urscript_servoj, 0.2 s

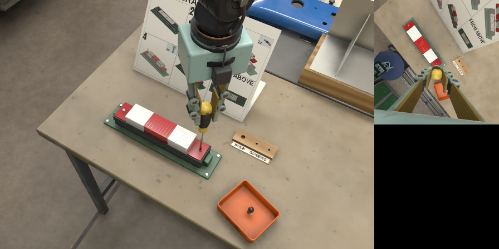R joints 25 34 101 0 46 108, 720 -327 238, 0 0 -100, 73 -69 0, 31. Torso joints 148. Camera 286 -509 890, 49 26 -83, 51 -86 3
servoj([0.4427, 0.5857, 1.7589, 0.0017, 0.7984, 1.8855])
rq_move(211)
set_torso([0.148])

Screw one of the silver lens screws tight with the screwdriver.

servoj([0.4439, 0.5877, 1.7594, 0.0026, 0.7952, 2.2500])
rq_move(222)
